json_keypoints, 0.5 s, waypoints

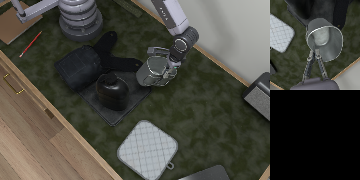R 520 44 173, -10 -12 -99, -89 45 3, 2. Camera 785 -358 945, -33 31 -89, 64 77 3
{"arm": {"points": [531.7, 58.3, 291.1, 529.7, 38.7, 172.2, 509.9, 48.6, 172.9]}}

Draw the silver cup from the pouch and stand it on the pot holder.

{"arm": {"points": [584.5, -14.6, 295.6, 599.4, -24.3, 176.5, 587.6, -8.3, 175.4]}}
